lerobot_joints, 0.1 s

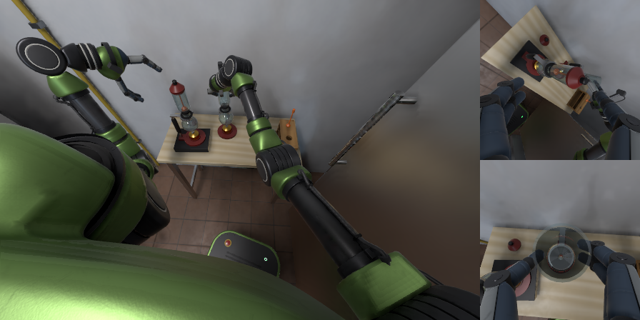R joints -41 62 51 30 -72 92, 689 337 271, 56 22 -80, 43 -90 5, 50, tips 0 -32 144, 12 34 146, -12 35 146. L joints 59 42 117 81 -104 153, 474 521 411, 52 -20 -83, 70 -45 55, 108, tips 0 63 145, 12 -62 147, -12 -61 147. Torso joints 501. Camera 96 27 752, 49 18 -85, 36 -93 0
{"right_j1.pos": -40.8, "right_j2.pos": 61.6, "right_j3.pos": 51.1, "right_j4.pos": 29.5, "right_j5.pos": -72.1, "right_j6.pos": 92.0, "right_grip.pos": 40, "right_thumb_x.pos": 0.0, "right_thumb_y.pos": -32.5, "right_thumb_z.pos": 144.0, "right_index_x.pos": 11.5, "right_index_y.pos": 34.3, "right_index_z.pos": 146.4, "right_middle_x.pos": -11.5, "right_middle_y.pos": 34.8, "right_middle_z.pos": 146.4, "left_j1.pos": 58.9, "left_j2.pos": 42.4, "left_j3.pos": 117.0, "left_j4.pos": 80.9, "left_j5.pos": -103.9, "left_j6.pos": 152.9, "left_grip.pos": 85, "left_thumb_x.pos": 0.0, "left_thumb_y.pos": 63.2, "left_thumb_z.pos": 145.2, "left_index_x.pos": 11.5, "left_index_y.pos": -62.0, "left_index_z.pos": 146.8, "left_middle_x.pos": -11.5, "left_middle_y.pos": -61.4, "left_middle_z.pos": 146.7, "t1.pos": 500.6}

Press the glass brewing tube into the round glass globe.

{"right_j1.pos": -40.7, "right_j2.pos": 62.1, "right_j3.pos": 51.3, "right_j4.pos": 29.4, "right_j5.pos": -73.2, "right_j6.pos": 92.6, "right_grip.pos": 28, "right_thumb_x.pos": 0.0, "right_thumb_y.pos": 3.5, "right_thumb_z.pos": 129.2, "right_index_x.pos": 11.5, "right_index_y.pos": 2.2, "right_index_z.pos": 136.5, "right_middle_x.pos": -11.5, "right_middle_y.pos": 2.7, "right_middle_z.pos": 136.4, "left_j1.pos": 59.0, "left_j2.pos": 42.5, "left_j3.pos": 117.1, "left_j4.pos": 81.0, "left_j5.pos": -104.0, "left_j6.pos": 153.1, "left_grip.pos": 86, "left_thumb_x.pos": 0.0, "left_thumb_y.pos": 63.4, "left_thumb_z.pos": 145.1, "left_index_x.pos": 11.5, "left_index_y.pos": -62.4, "left_index_z.pos": 146.7, "left_middle_x.pos": -11.5, "left_middle_y.pos": -61.8, "left_middle_z.pos": 146.6, "t1.pos": 500.2}
